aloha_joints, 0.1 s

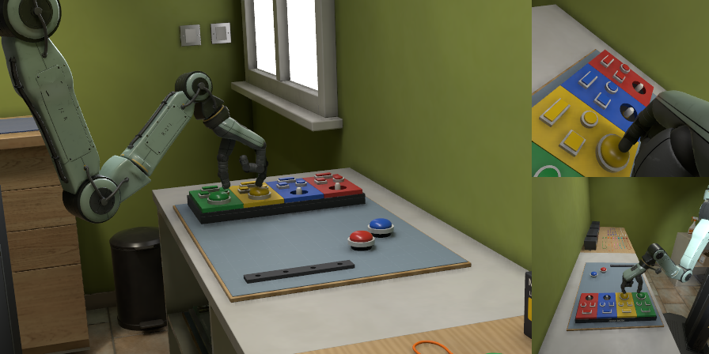R joints -43 9 124 -12 -101 18, 451 310 96, -6 -1 -100, 94 33 -6, 40, tips 20 14 149, 19 94 149, 8 52 89, -13 48 80. Torso joints 612. Base. Camera 678 -1611 572, -9 97 -24, 100 8 -5
[-0.743, 0.153, 2.156, -0.215, -1.758, 0.308, 0.35, 0.020, 0.014, 0.149, 0.019, 0.094, 0.149, 0.008, 0.052, 0.089, -0.013, 0.048, 0.080, 0.612, 0.000, 0.000, 0.000]

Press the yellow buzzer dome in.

[-0.737, 0.155, 2.109, -0.205, -1.763, 0.308, 0.37, 0.020, 0.014, 0.149, 0.019, 0.100, 0.150, 0.008, 0.052, 0.090, -0.013, 0.048, 0.080, 0.610, 0.000, 0.000, 0.000]
